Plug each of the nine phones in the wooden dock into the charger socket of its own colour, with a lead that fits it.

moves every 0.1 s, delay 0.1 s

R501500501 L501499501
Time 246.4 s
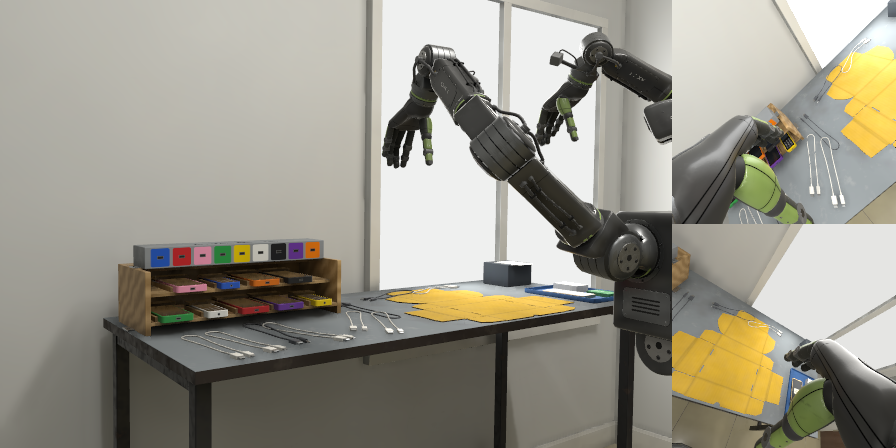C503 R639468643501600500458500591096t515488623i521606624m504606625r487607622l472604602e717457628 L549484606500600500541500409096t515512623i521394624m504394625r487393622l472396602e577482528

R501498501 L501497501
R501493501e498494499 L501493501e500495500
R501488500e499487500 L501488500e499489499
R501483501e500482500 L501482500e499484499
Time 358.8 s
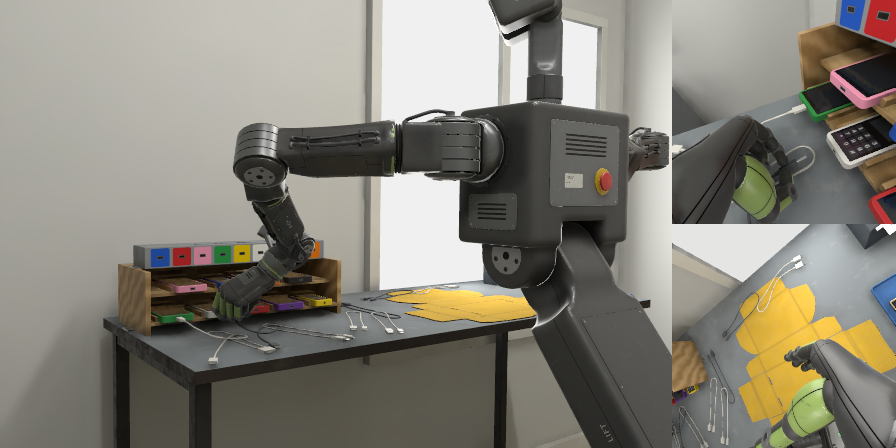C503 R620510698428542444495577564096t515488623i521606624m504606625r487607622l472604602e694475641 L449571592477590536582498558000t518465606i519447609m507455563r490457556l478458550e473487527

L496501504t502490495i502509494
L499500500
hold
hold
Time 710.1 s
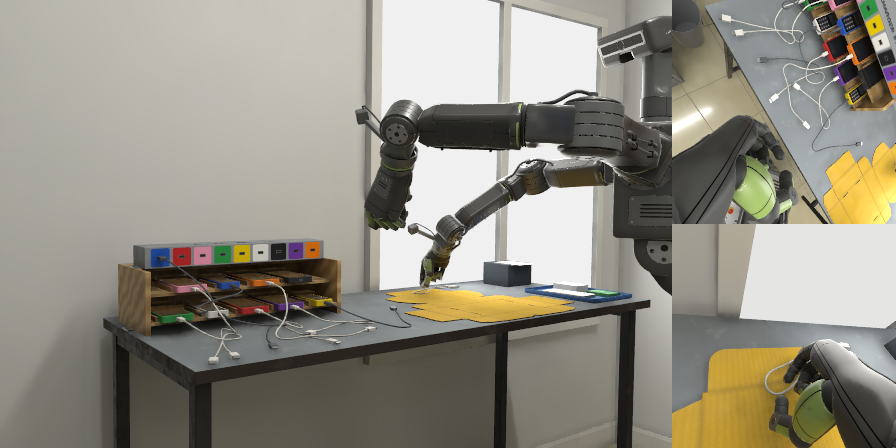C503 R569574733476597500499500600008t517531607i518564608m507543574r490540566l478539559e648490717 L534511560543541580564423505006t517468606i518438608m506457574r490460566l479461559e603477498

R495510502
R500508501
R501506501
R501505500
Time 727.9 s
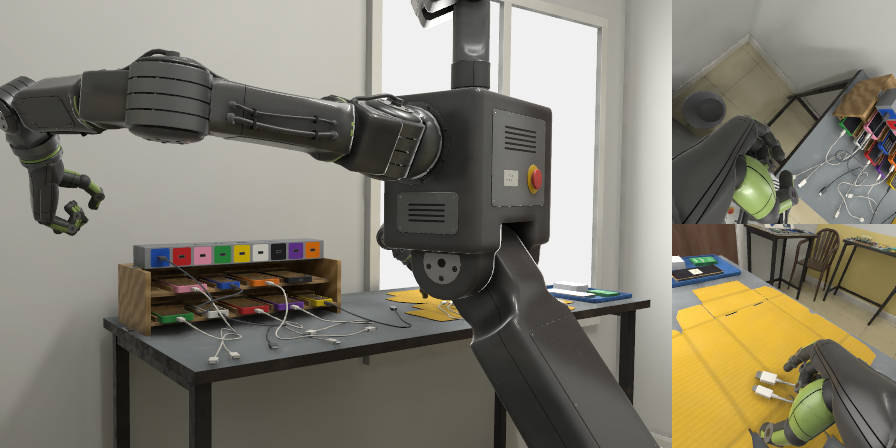C503 R575571685522589539588500452049t515503624i515590626m506543574r490540566l478540560e594490643 L407511510561541567563423489006t517468606i518438608m506457574r490460566l479461559e458477433

R488494507504501507500
R486495508504501507500
R488499507504500506500
R494504504
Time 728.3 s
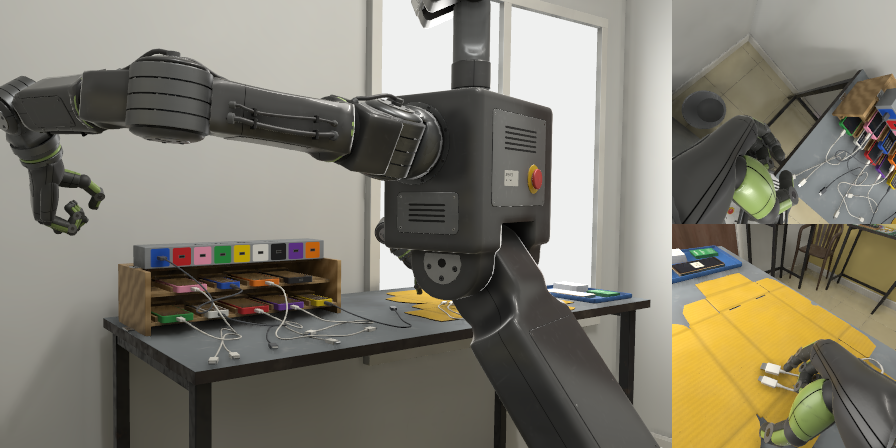C503 R570569689514589544587510452049t515503624i515590626m506543574r490540566l478540560e594489643 L407511510561541567563423489006t517468606i518438608m506457574r490460566l479461559e458477433

R499508501
R501508499
R501506499
R503503498
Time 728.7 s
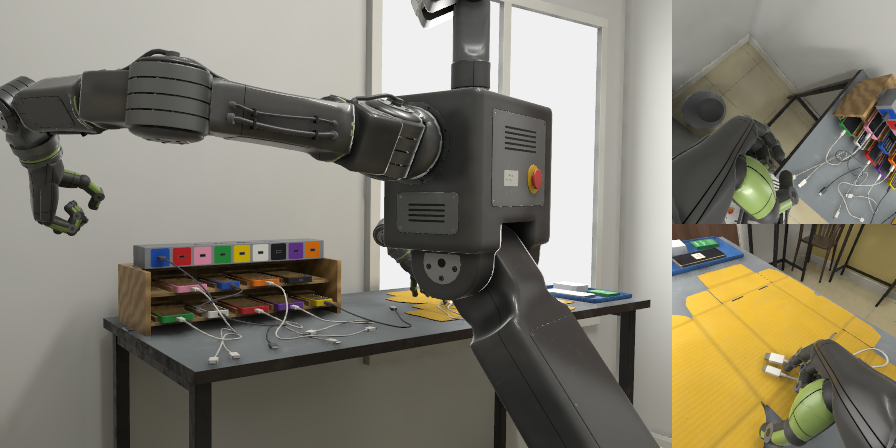C503 R569572689513588545587512452049t515503624i515590626m506543574r490540566l478540560e593490643 L407511510561541567563423489006t517468606i518438608m506457574r490460566l479461559e458477433

R506500497
R510500496i499501499
R512500496
R512500499i499502499
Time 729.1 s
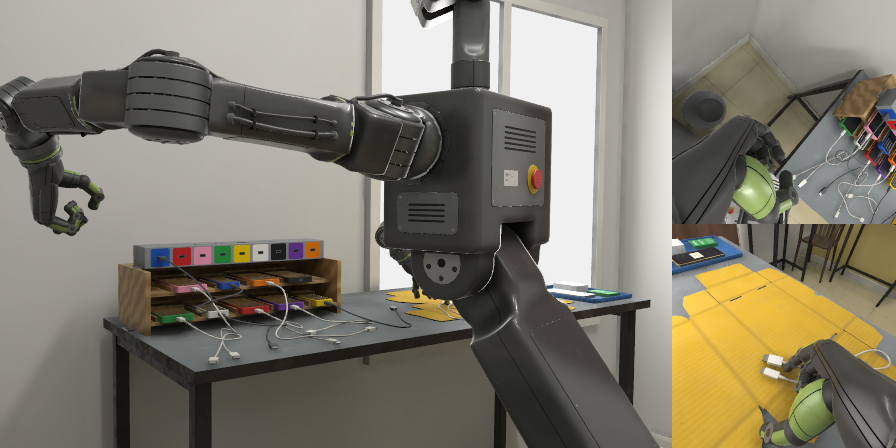C503 R572573688513588545587512452048t515503624i515588625m506543574r490540566l478540560e596490643 L407512510561541567563423489006t517468606i518438608m506457574r490460566l479461559e458477433

R512500502
R511500504i500503500
R509499504t500501499i500498496
R506495503t501508493i501488483
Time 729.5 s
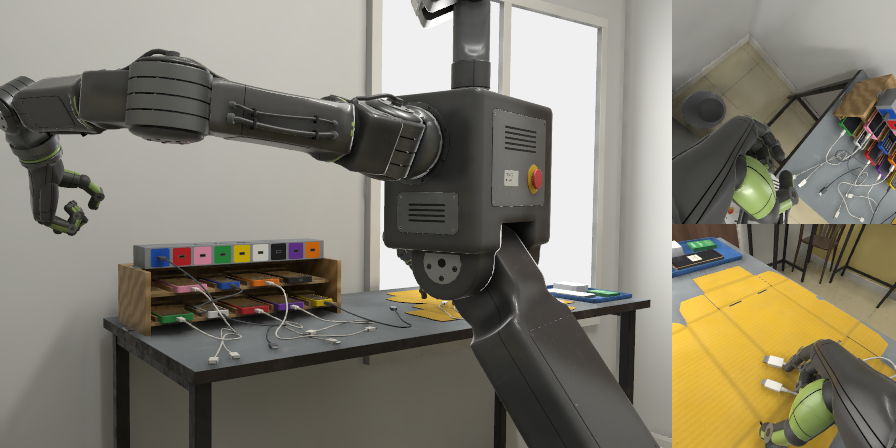C503 R575573689513588545587512452049t515503624i515590625m506543574r490540566l478540560e598490643 L407511510561541567563423489006t517468606i518438608m506457574r490460566l479461559e458477433

R502491501t501512484
R499491499499500499500t500510484i501491488
R498495497498500497500t500509489i501491497
R498502494497500494500t500510496i501490499
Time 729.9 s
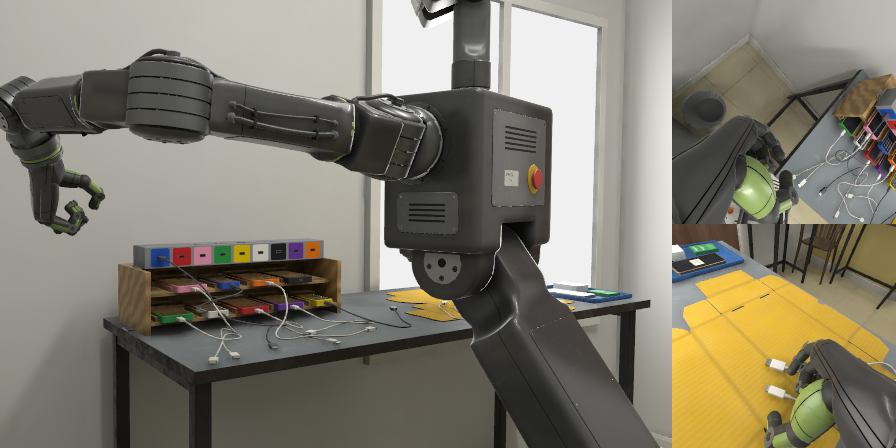C503 R577570689513589544587511452030t516515611i516577608m506543574r490540566l478540560e600489643 L407511510561541567563423489006t517468606i518438608m506457574r490460566l479461559e458477433

R500507493496500492500t501506499i501495500
R500505495497500494500t501505500
Rt500499499i500498499m500500499r500500499l501500499
Rt500499500i500497500m501500500r499500500l501499500
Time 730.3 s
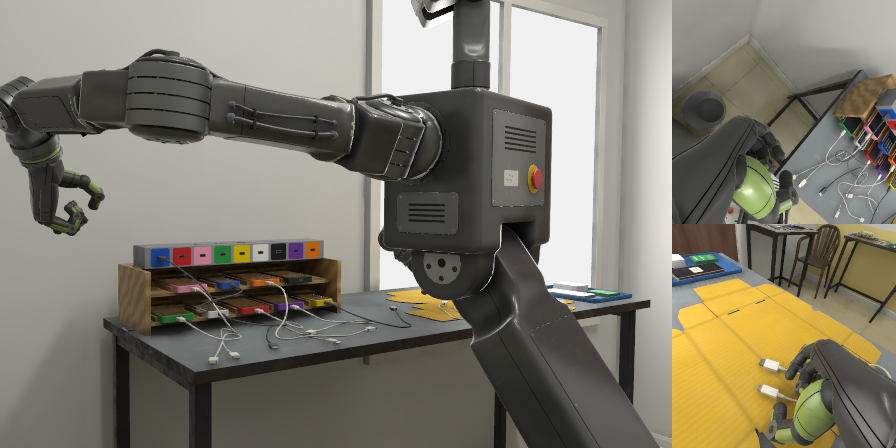C503 R576572687522589540588500452017t517524607i517569608m506543574r490540566l478540560e594491643 L407512510561541567563423489006t517468606i518438608m506457574r490460566l479461559e458477433

Rt500502500m500500501
Rm500500501r500500501
Rt500502500
Rt500502499i500496499m500500499r500500499l500500499
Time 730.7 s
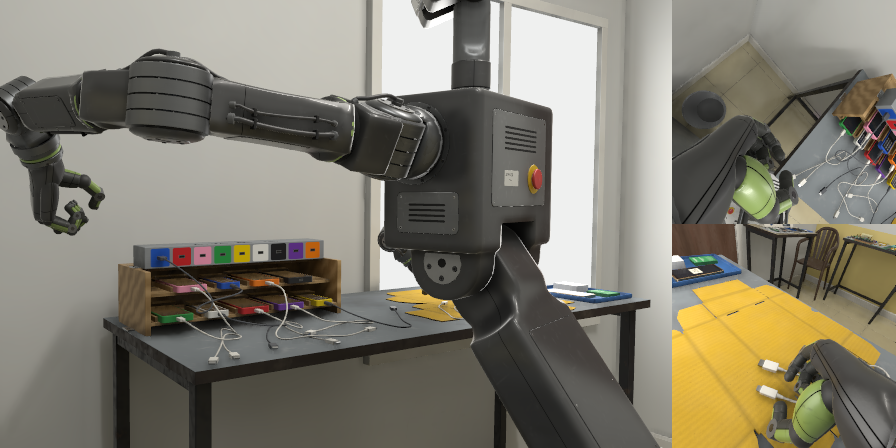C503 R576572687522589540587500452015t517526607i517566608m506543575r490540566l479539560e594491643 L407511510561541567563423489006t517468606i518438608m506457574r490460566l479461559e458477433

Rt500502500i500499500r500501500l500501500
Rt500503499i500498499r500500499l500500499
Rt501501500i500502500r500500501l500500501
Rm500500501
hold
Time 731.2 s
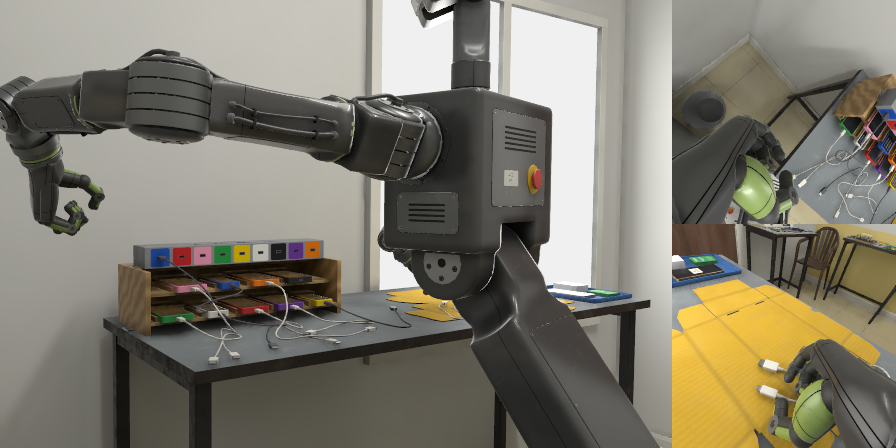C503 R576572687522589540588500452011t517528606i518565607m506543574r490540566l479539560e594491643 L407511510561541567563423489006t517468606i518438608m506457574r490460566l479461559e458477433

Rt499494500i499506500
Rt497484506i497517507
Rt498481514i498523518
Rt501482517i499516516
Rt500490511i500508508
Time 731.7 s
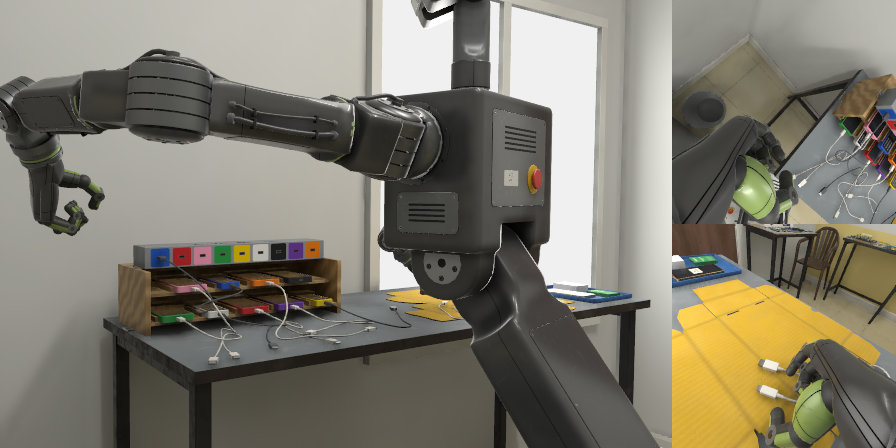C503 R576572687522589540588500452039t516511617i515587622m506543575r490540566l478539560e594491643 L407511510561541567563423489006t517468606i518438608m506457574r490460566l479461559e458477433

Rt500495504
Rt498498501
Rt500499500
Rt499499500
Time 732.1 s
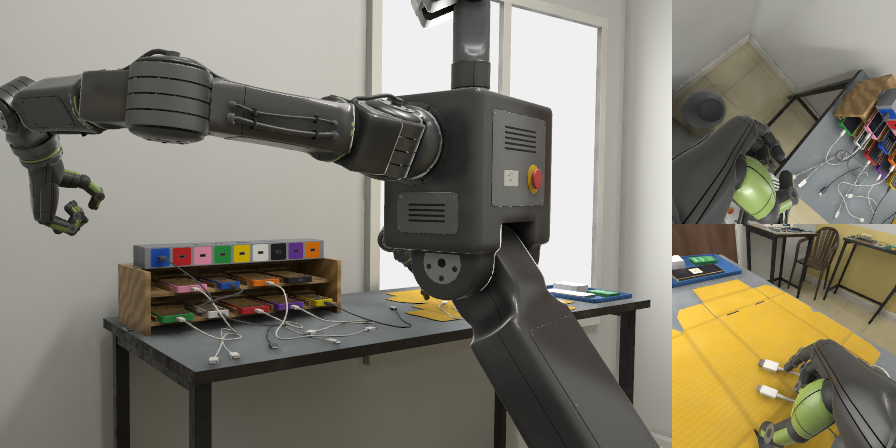C503 R576572687522589540587500452048t516504624i515591626m506543575r490540566l478539560e594491643 L407511510561541567563423489006t517468606i518438608m506457574r490460566l479461559e458477433

hold
hold
R496495505501500503500
R492491511503500507500e499491501
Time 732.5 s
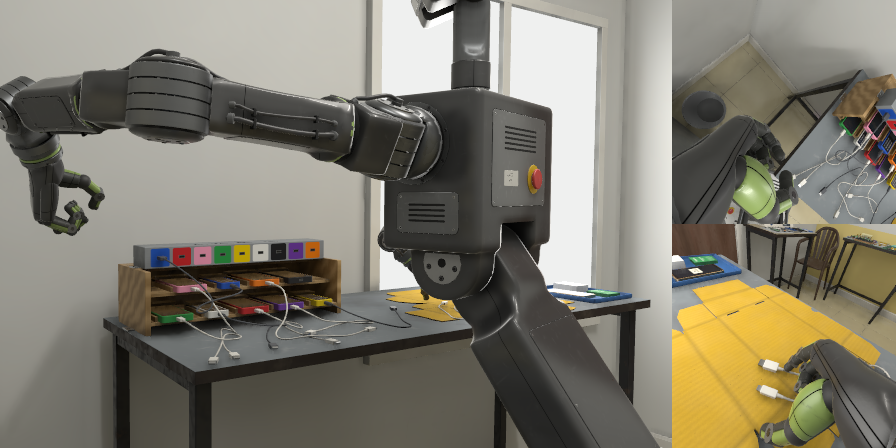C503 R576572687522589540588501452049t515503624i515591626m506543575r490540566l478539560e594491643 L407511510561541567563423489006t517468606i518438608m506457574r490460566l479461559e458477433

R492491512504500507500e499492501
R493495510504500506500
R496502505502500504500
R499506502
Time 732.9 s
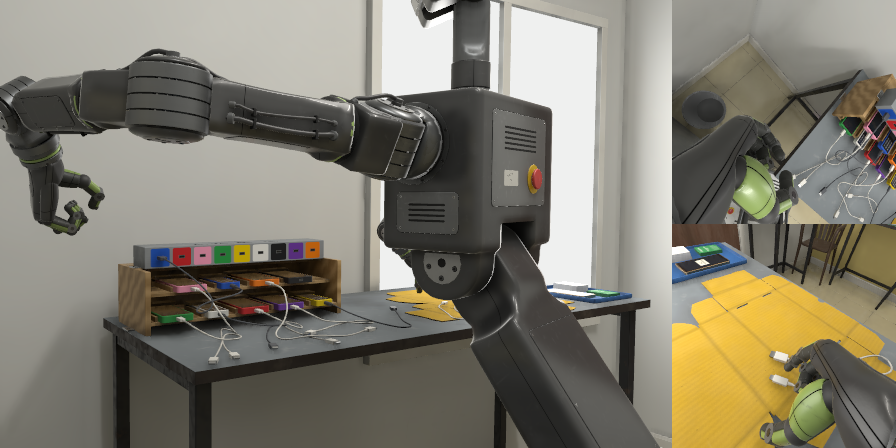C503 R572569692513588545587512452049t515503624i515591626m506543575r490540566l478539560e594488643 L407511510561541567563423489006t517468606i518438608m506457574r490460566l479461559e458477433

R501507500
R502506499
R504503498
R507500496
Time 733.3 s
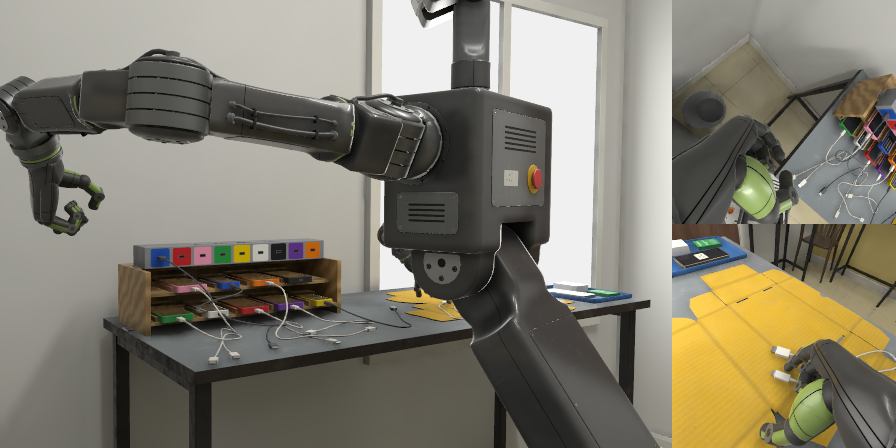C503 R572572692512589545587512452049t515503624i515591626m506543575r490540566l478539560e593490643 L407512510561541567563423489006t517468606i518438608m506457574r490460566l479461559e458477433

R511499494
R513499493
R514499492
R514499492
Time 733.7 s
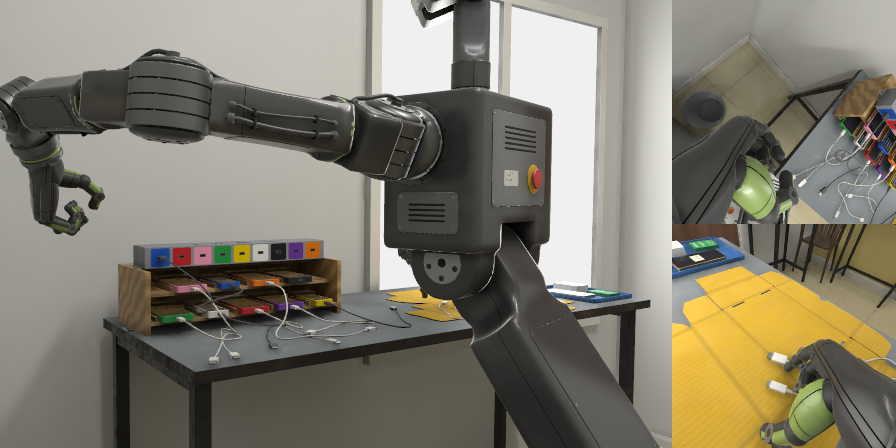C503 R577573689512588545587512452049t515503624i515591626m506543575r490540566l478539560e600489643 L407511510561541567563423489006t517468606i518438608m506457574r490460566l479461559e458477433

R514500492
R513500492
R512499493
R511498494t501502499i500498496
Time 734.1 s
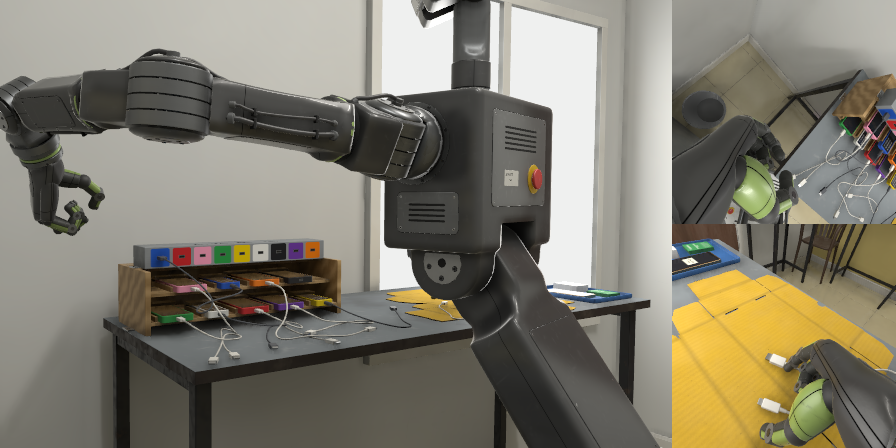C503 R583573686513589545587512452049t515503624i515590626m506543575r490540566l478539560e606488642 L407511510561541567563423489006t517468606i518438608m506457574r490460566l479461559e458477433

R506495497t502508493i501489483
R501492500t501512484i501489483
R496492501500500499500t500510484i501491487
R493494501499501498500t500509489i501490496
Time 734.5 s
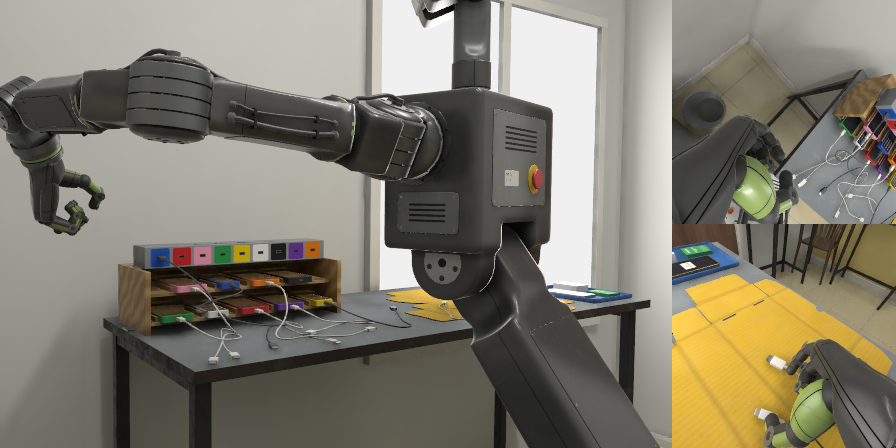C503 R584570686513588545587512452032t516514614i516578609m506543575r490540566l478539560e608487642 L408511510561541567563423489006t517468606i518438608m506457574r490460566l479461559e458477433

R490499502498500496500t501510496i501490500
R489503502497500495500t501506499i501495500
R488505502497500495500t500506500i500498500
R488505502497500495500t499499499i500498499m500500499r500500499l500500499
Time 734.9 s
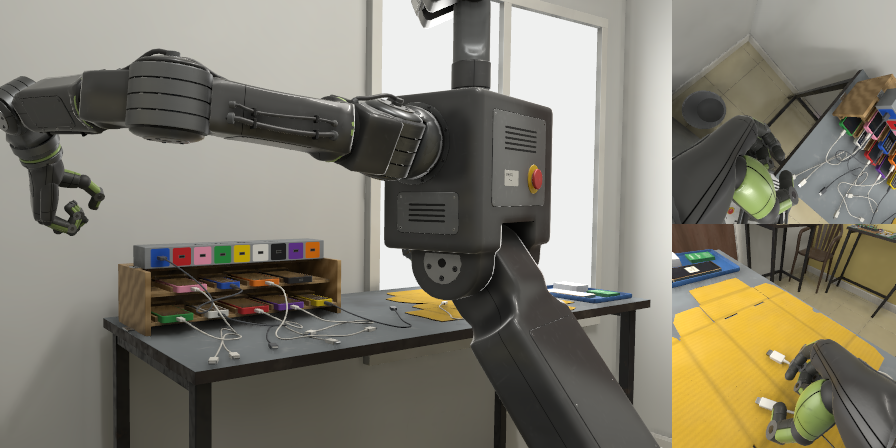C503 R579571687519589541587504451017t517524607i517569608m506543575r490540566l478539560e598489643 L407512510561541567563423489006t517468606i518438608m506457574r490460566l479461559e458477433

R493503500t500499500i500497500
R498500500t500502500
R501499499500500500500t501503500
Rt500501500m500500501r500500501
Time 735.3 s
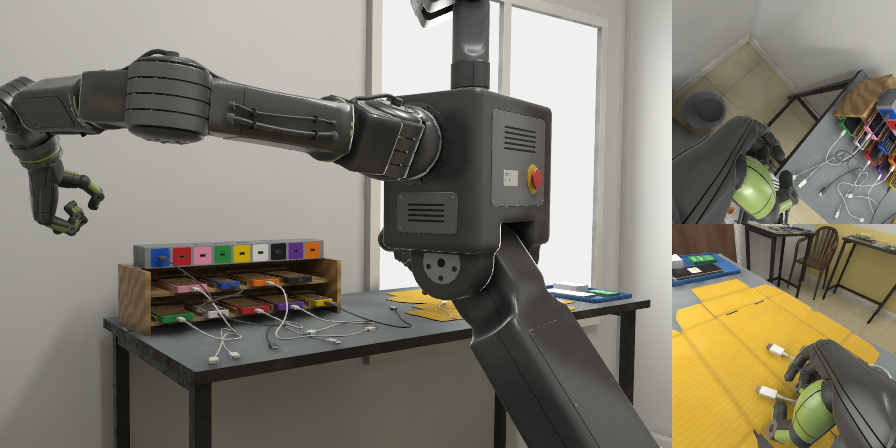C503 R577572687522589540587500451015t517525607i517566608m506543574r490540566l478539559e594490643 L407512510561541567563423489006t517468606i518438608m506457574r490460566l479461559e458477433

R501500500t501503499i501496499m500500499r500500499l501500499
Rt500502500i500500499m500500501r500500501l501500500
Rt500503499i500498499m500501500r500500499
Rt500501500i499502500m500500501r500500501l500500501
Ri500501501
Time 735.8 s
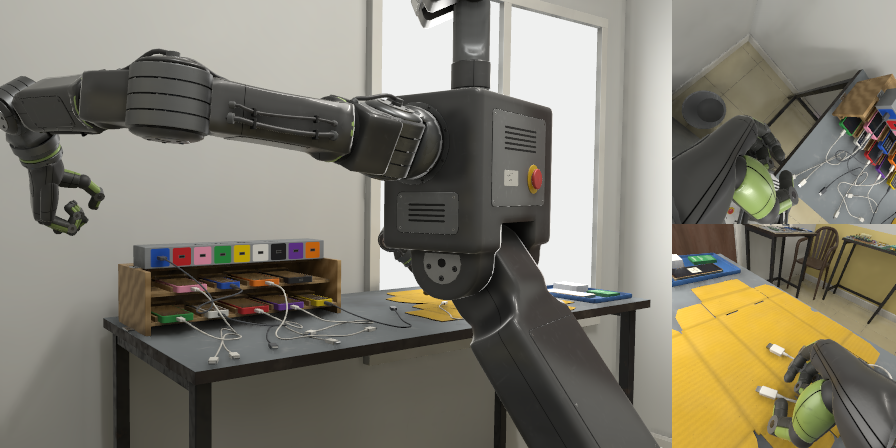C503 R577572687522589540587500451011t517529606i518565607m506543574r490540566l479539559e594490643 L407511510561541567563423489006t517468606i518438608m506457574r490460566l479461559e458477433

Rt500499501
R501499500499500500500
R502500502495500503500
R503501503491499505500
R504501503488499506500
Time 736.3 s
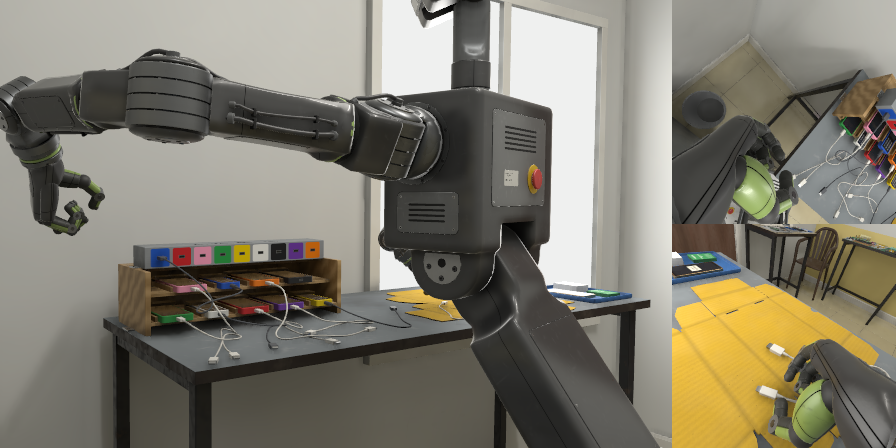C503 R577573687519592535587500451012t517528607i518566608m506543574r490540566l479539560e594491643 L407512510561541567563423489006t517468606i518438608m506457574r490460566l479461559e458477433

R504502504487499507500
R504502504487499508500
R504502504487499508500
R504504504488499507500
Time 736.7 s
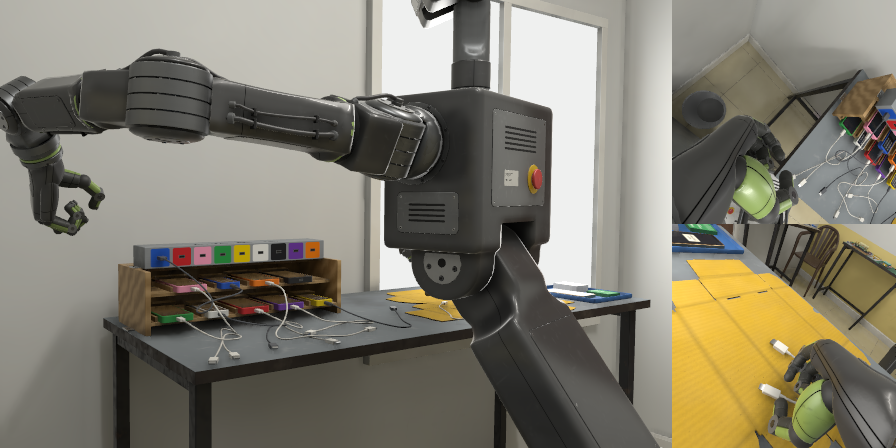C503 R578574688508598516588500453012t517528607i518566608m506543574r490540566l479539560e595492643 L407511510561541567563423489006t517468606i518438608m506457574r490460566l479461559e458477433

R503507503490499505500
R502508501494500503500
R501508500
R501507500
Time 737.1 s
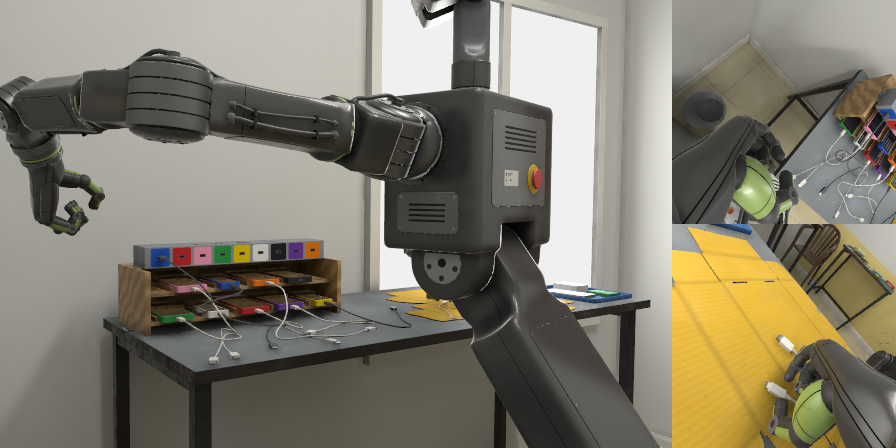C503 R578577689502600504589500454012t517528607i518566608m506543574r490540566l479539560e592495642 L407511510561541567563423489006t517468606i518438608m506457574r490460566l479461559e458477433

R500505500
R501503499
hold
hold
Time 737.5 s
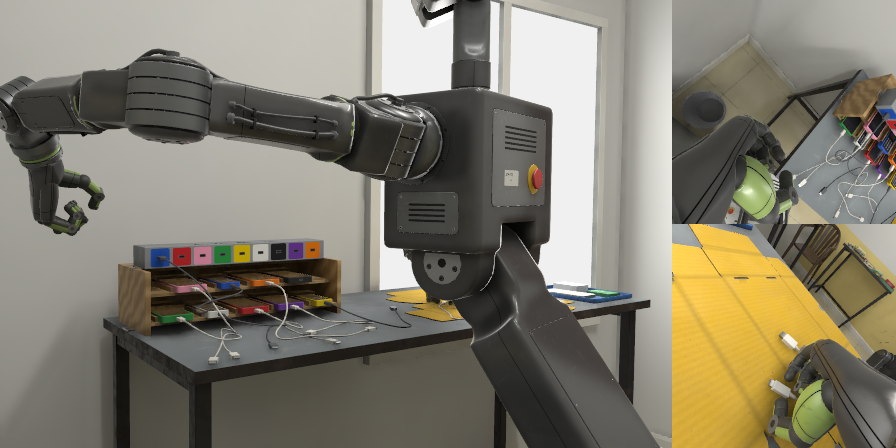C503 R578579689502600504588500453012t517528606i518566607m506543574r490540566l479539560e591497642 L407512510561541567563423489006t517468606i518438608m506457574r490460566l479461559e458477433

hold
R501502500
R501501500t500505500i500496500
hold
Ri500495500
R501501499i500496500
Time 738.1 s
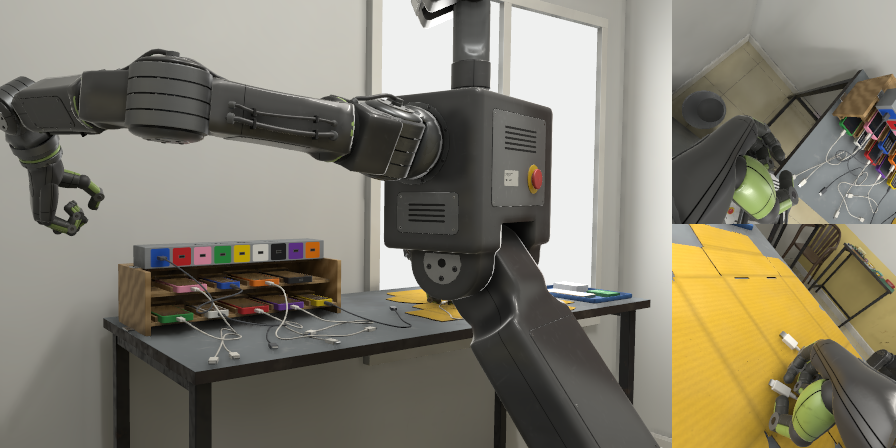C503 R578579689502600504588500453006t517532606i518562607m506543574r490540566l479539560e590497642 L407512510561541567563423489006t517468606i518438608m506457574r490460566l479461559e458477433

Ri500496500
Rt500502500i500496500
Rt500503500i500496500
Rt500503500i500496500
Rt500501499i500499499r500500499
Rt501505497i501495497m500500497r500500497l500500498
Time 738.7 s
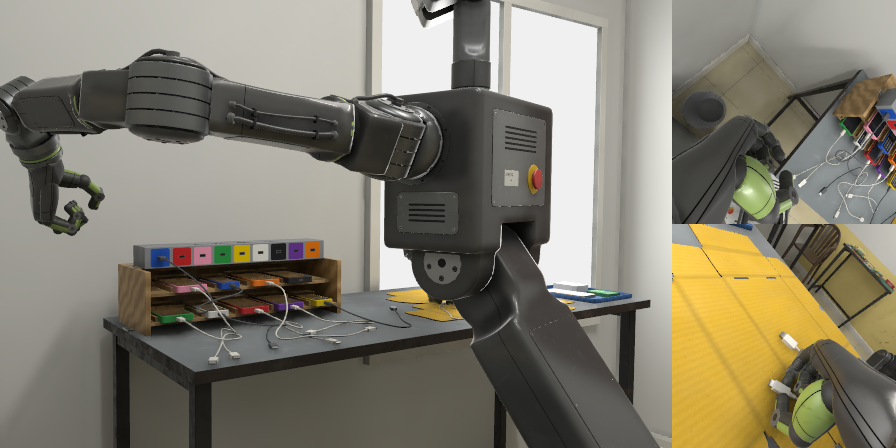C503 R578579689502600504588500453002t517534606i518558608m506543574r490540566l479539560e591497642 L407511510561541567563423489006t517468606i518438608m506457574r490460566l479461559e458477433

Rt502509495i502491495l501500497
Rm500500497r500500497
Rt501510496i502490496m500500497r500500497l501501497
R501497500m500500497r500500497
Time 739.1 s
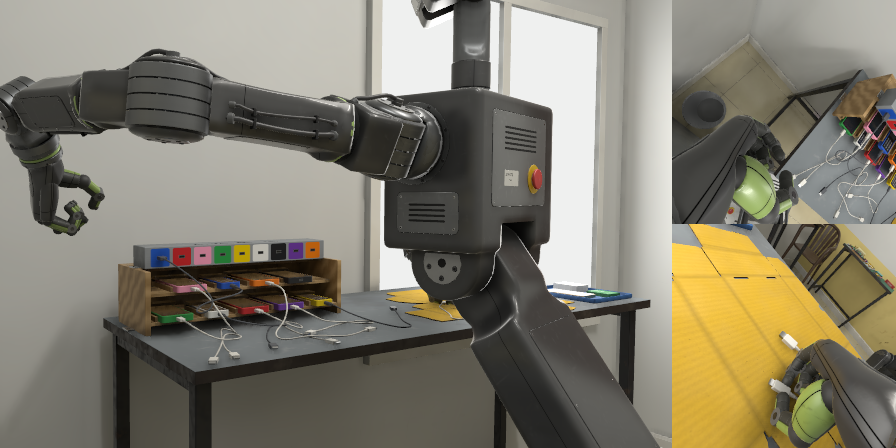C503 R578579689502600504588500453001t518535606i519558607m506543571r490540563l479539557e591497642 L407511510561541567563423489006t517468606i518438608m506457574r490460566l479461559e458477433

R501493500i501490495m500500497r500500497l500500498
R501489500t501510495m500500497r500500497l500500498
R501487499
R501485499m500500497r500501497l500501498
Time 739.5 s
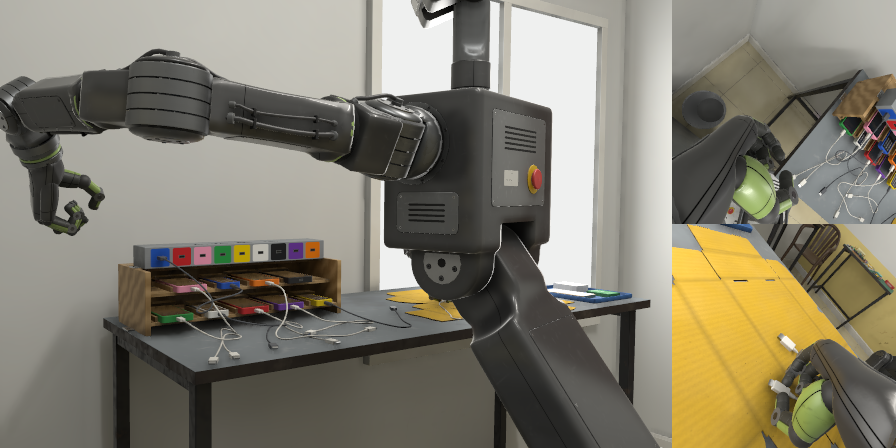C503 R578576689502600504589500453001t517535606i518558608m507543568r490540560l479540554e592495642 L407511510561541567563423489006t517468606i518438608m506457574r490460566l479461559e458477433

R501484499
R500489499
Rm500501498r499501499l500501499
hold
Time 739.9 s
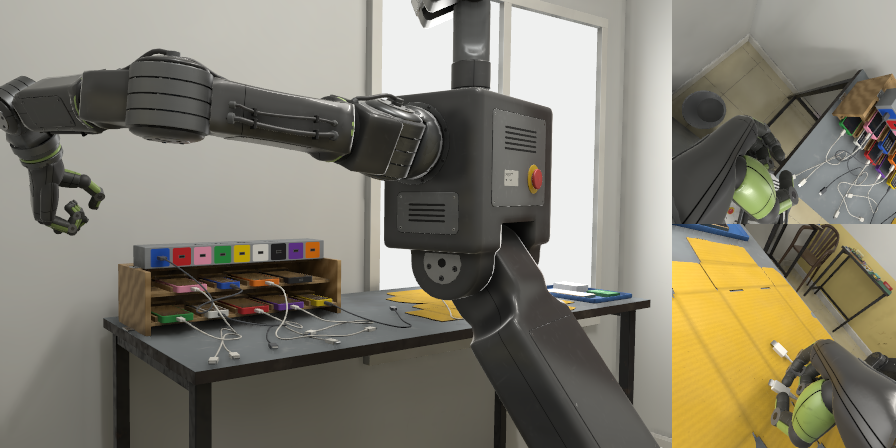C503 R578571689502600504589500454001t517535606i518558608m507543565r490541557l479541552e594492643 L407511510561541567563423489006t517468606i518438608m506457574r490460566l479461559e458477433

hold
Rm500501499r500502499l500501499
hold
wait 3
R499489496500497500500t502514492i503486491
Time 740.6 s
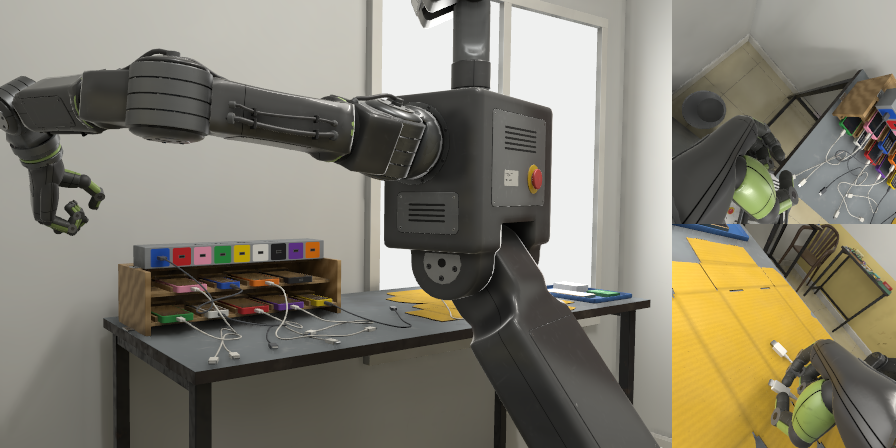C503 R578571689502600504589500453002t517535606i518558608m507545563r490543556l478542551e594492643 L407511510561541567563423489006t517468606i518438608m506457574r490460566l479461559e458477433

R496477493500494500500t502515491
R494468491500492500500t502516491i503484490
R492462490499491500500e513479500
R488455486499489500500e513477498
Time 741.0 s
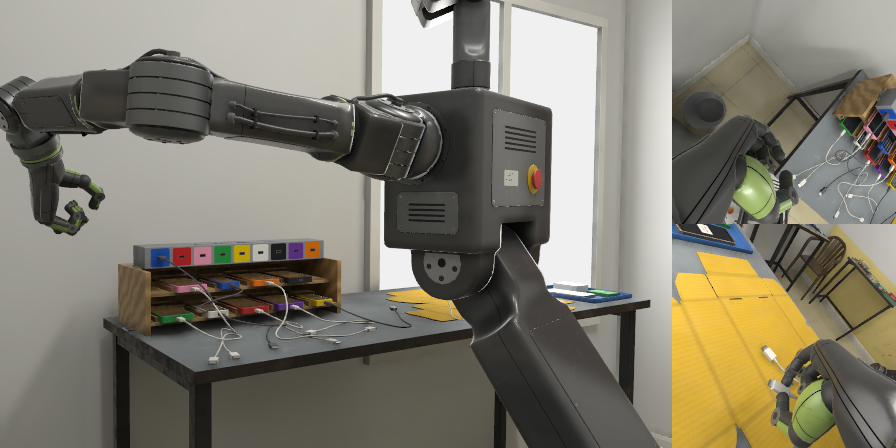C503 R576560686501600504593500462002t518535606i519557608m507545563r490543556l478542551e599487643 L407511510561541567563423489006t517468606i518438608m506457574r490460566l479461559e458477433

R483453479499487499500e511479498
R474468467499485499500e504487499
R465486457499485500500e495491500
R460496452499485500500
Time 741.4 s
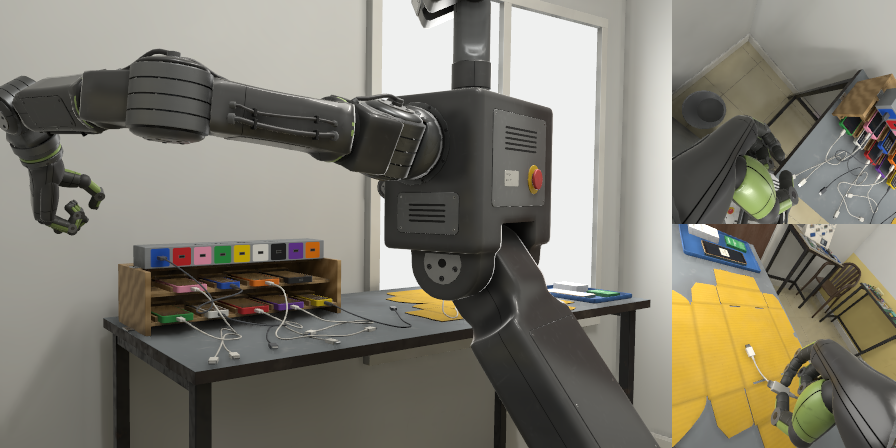C503 R566544674501600504598499483002t518535606i520557608m507545563r490543556l478542551e604478642 L408511510561541567564424489006t517468606i518438608m506457574r490460566l479461559e458477433

R458499451499485499500e473492502
R459500450499485499500e467489501
R459500450499485500500e462489499
R459500450499485500500e456486496
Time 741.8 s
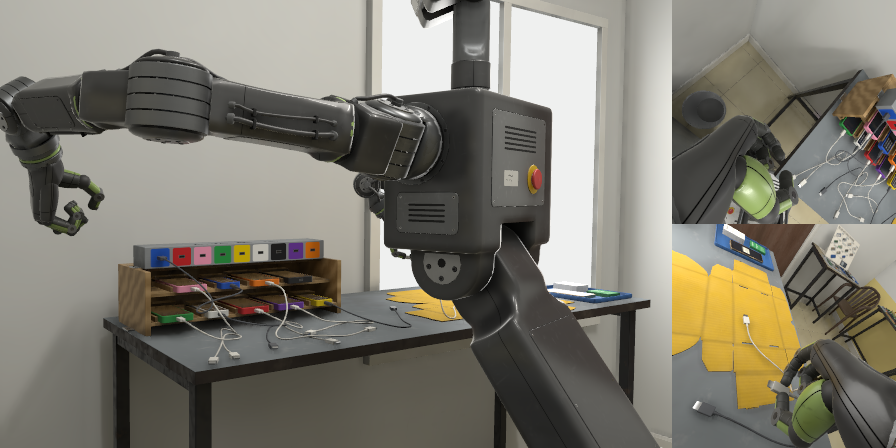C503 R546544650502600504600498509002t518535606i520557608m507545563r490543556l478542551e590473643 L407512510561541567563423489006t517468606i518438608m506457574r490460566l479461559e458477433

R460499451499485500500e454489494
R458499455499485500500e452494491
R454500461498485500500e445490484
R448500471499485500500e443490478
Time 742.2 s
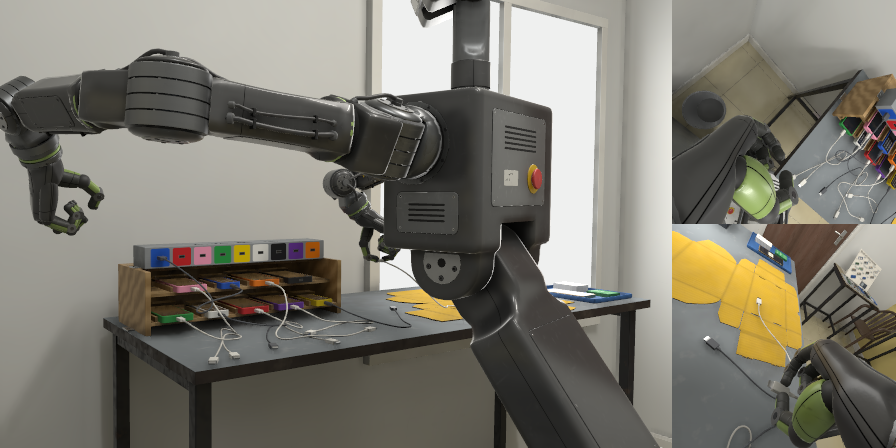C503 R527544630502600504595497532002t518535606i520557608m507545563r490543556l478542551e567468638 L407512510561541567563423489006t517468606i518438608m506457574r490460566l479461559e458477433

R444500481500485500500
R445506487499485500500
R449512492499485500500
R460520505500488500500
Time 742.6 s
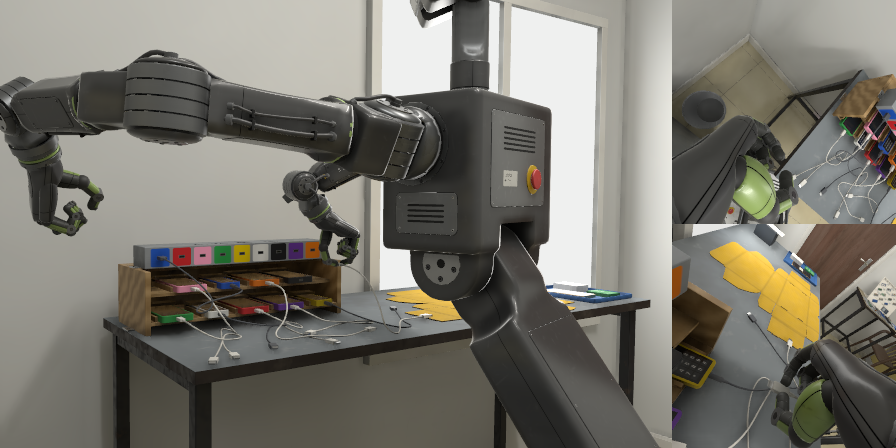C503 R502547623503600503585496553002t518535606i520557608m507545563r490543556l478542551e545471627 L407512510561541567563423489006t517468606i518438608m506457574r490460566l479461559e458477433

R472525517500493500500
R482520523500497501500
R487512524
R490507520
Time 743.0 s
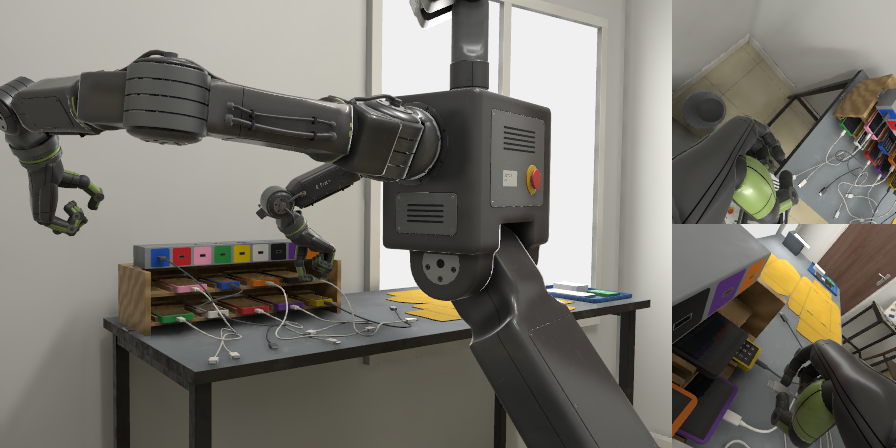C503 R491555631503600503581496558002t518535606i520557608m507545563r490543556l478542551e538478622 L407512510561541567563423489006t517468606i518438608m506457574r490460566l479461559e458477433

R493504515
R497502508
hold
hold
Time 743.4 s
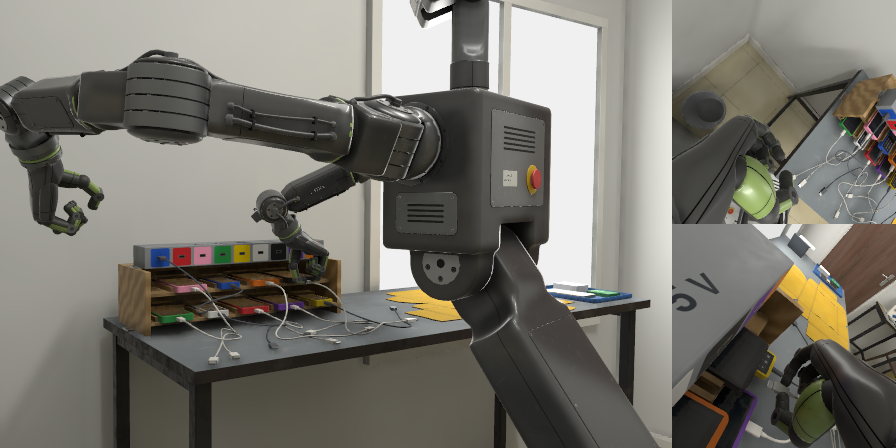C503 R489557635502600503581496558002t518535606i520557608m507545563r490543556l478542551e537480621 L407512510561541567563423489006t517468606i518438608m506457574r490460566l479461559e458477433

hold
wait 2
R502499501
hold
hold
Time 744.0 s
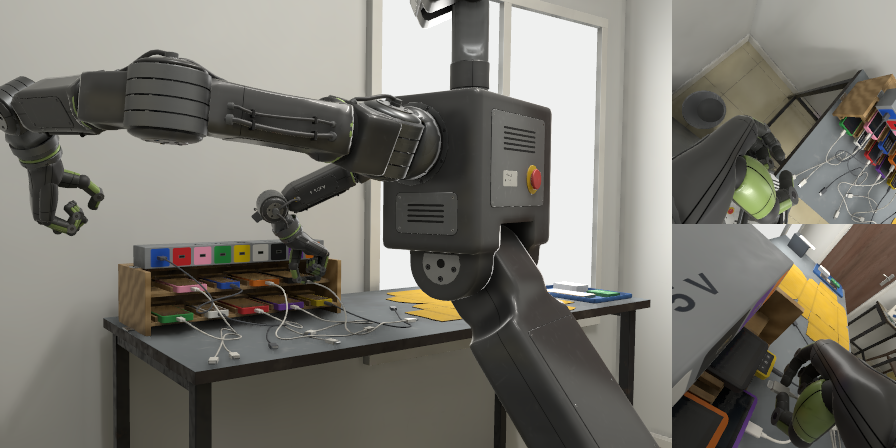C503 R489557635502600503581496558002t518535606i520557608m507545563r490543556l478542551e537480621 L407512510561541567563423489006t517468606i518438608m506457574r490460566l479461559e458477433

hold
R501498504500502500500
R500498508500504499500
R500499508500505499500
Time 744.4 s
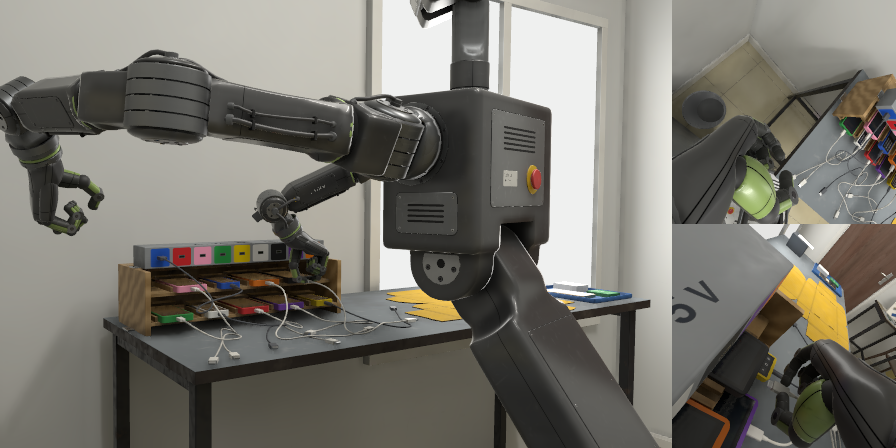C503 R489557636502600503583496556002t518535606i520557608m507545563r490543556l478542551e537480621 L407512510561541567563423489006t517468606i518438608m506457574r490460566l479461559e458477433

R500499506500504500500
R500499505
R499499504
R500499503
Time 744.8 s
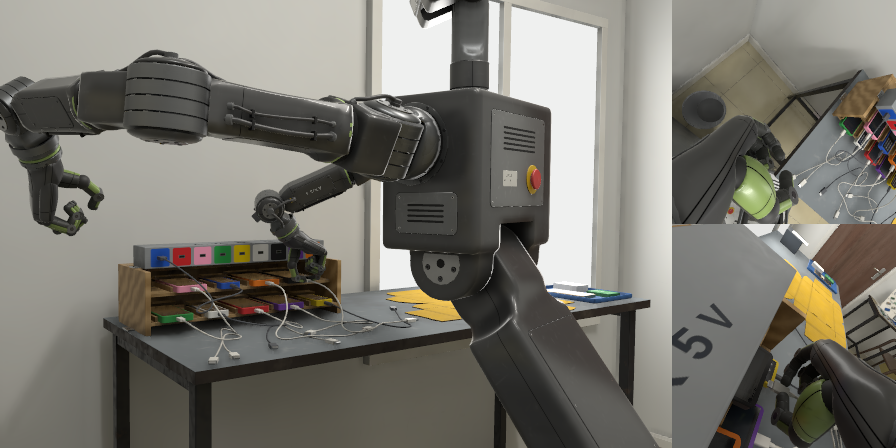C503 R488557639503600503585496552002t518535606i520557608m507545563r490543556l478542551e536482620 L407512510561541567563423489006t517468606i518438608m506457574r490460566l479461559e458477433

Rt503516491
hold
hold
hold
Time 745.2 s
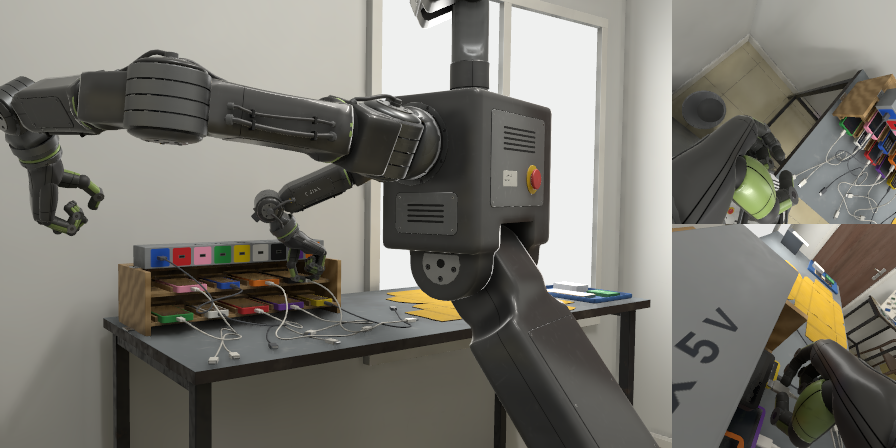C503 R488557639503600503585496552002t518535606i520557608m507545563r490543556l478542551e535482620 L407512510561541567563423489006t517468606i518438608m506457574r490460566l479461559e458477433

R500499502
R499499503
R499499503499501501500
R500499503499503502500
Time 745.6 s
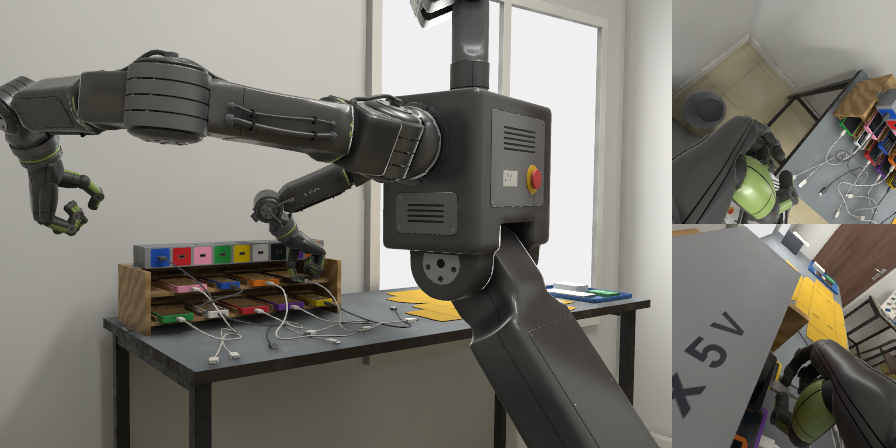C503 R487557640503600503585496552002t518535606i520557608m507545563r490543556l478542551e535483619 L407512510561541567563423489006t517468606i518438608m506457574r490460566l479461559e458477433

R500499503500503501500
R499499502501503499500
hold
hold
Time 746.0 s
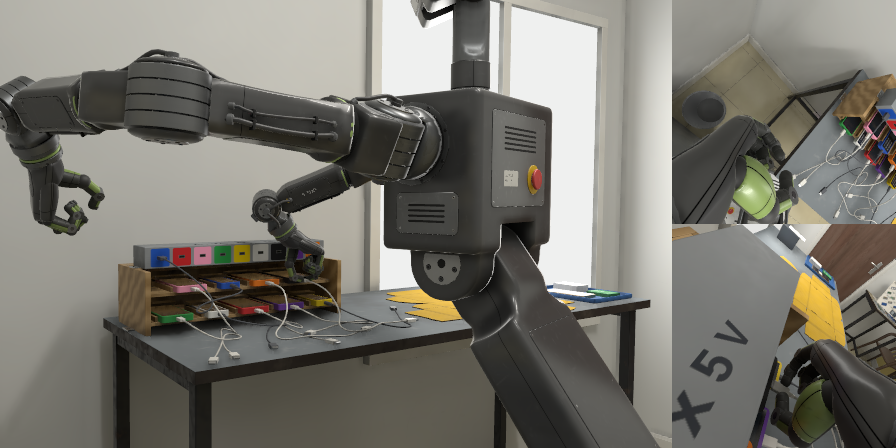C503 R486557640503600503587496548002t518535606i520557608m507545563r490543556l478542551e534484618 L407511510561541567563423489006t517468606i518438608m506457574r490460566l479461559e458477433

hold
hold
R502498503500497501500t503519489i503482487
R502498504499494502500t503520488i503481486
